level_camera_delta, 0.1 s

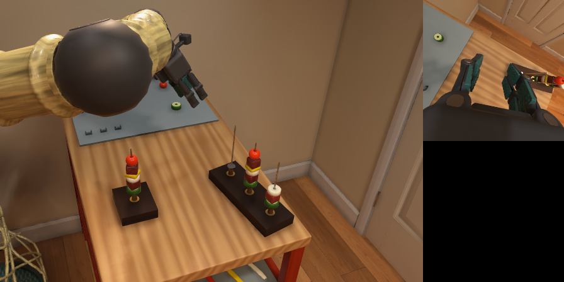R -26 581 1013, 42 86 29, 57 -1 -82, 52. Base. Camera 803, 3 59 81, 100 -5 0

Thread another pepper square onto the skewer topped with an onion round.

R468514542501499500500 B500500500
